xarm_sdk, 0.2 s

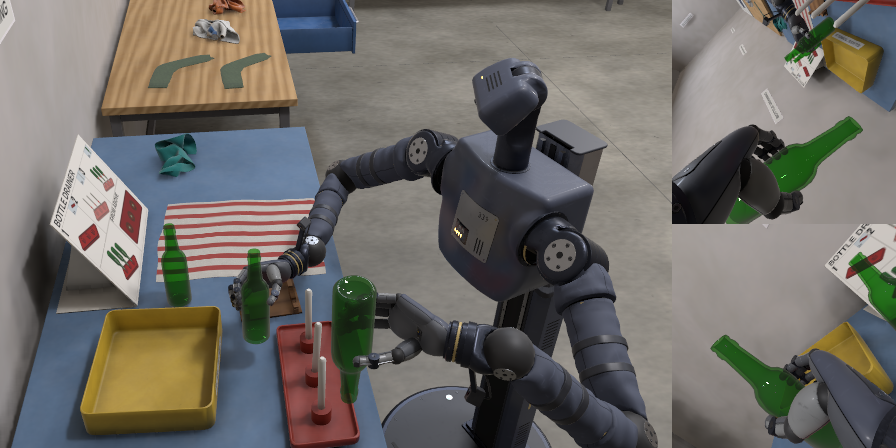R 567 -146 181, 53 85 -3, 85 -53 6, 51, tips 16 12 124, 21 78 125, 4 78 125, -13 78 122, -27 77 109. L 578 282 440, 99 -14 0, 14 99 0, 54, tips 16 -12 124, 21 -81 125, 4 -81 125, -12 -81 122, -27 -80 109. Base. Camera 950 889 1163, -40 -71 -58, -88 47 2
right.set_servo_cartesian([567.5, -146.2, 180.6, 111.3, -86.0, 126.8])
right.set_gripper_position(451)
right.move_thumb(15.7, 11.6, 124.1)
right.move_index(21.0, 77.6, 125.3)
right.move_middle(3.7, 77.6, 125.3)
right.move_ring(-12.8, 78.4, 121.7)
right.move_little(-27.2, 77.1, 109.0)
left.set_servo_cartesian([577.8, 281.5, 440.2, -58.4, 89.9, -66.4])
left.set_gripper_position(479)
left.move_thumb(15.8, -11.9, 124.1)
left.move_index(20.9, -80.7, 125.4)
left.move_middle(4.4, -81.1, 125.3)
left.move_ring(-12.2, -81.2, 121.5)
left.move_little(-27.2, -80.3, 109.5)
base.move(0.0, 0.0, 0.0)

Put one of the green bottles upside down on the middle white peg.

right.set_servo_cartesian([576.5, -150.1, 205.2, 111.0, -73.5, 129.6])
right.set_gripper_position(319)
right.move_thumb(16.7, 34.2, 120.5)
right.move_index(20.7, 64.8, 123.3)
right.move_middle(4.1, 70.3, 123.4)
right.move_ring(-12.6, 76.0, 121.5)
right.move_little(-26.8, 75.7, 109.0)
left.set_servo_cartesian([577.7, 281.4, 440.5, -62.8, 89.9, -70.8])
left.set_gripper_position(347)
left.move_thumb(15.6, -35.9, 120.1)
left.move_index(21.3, -67.8, 124.3)
left.move_middle(4.7, -73.2, 123.4)
left.move_ring(-12.3, -77.4, 121.5)
left.move_little(-27.2, -81.0, 109.5)
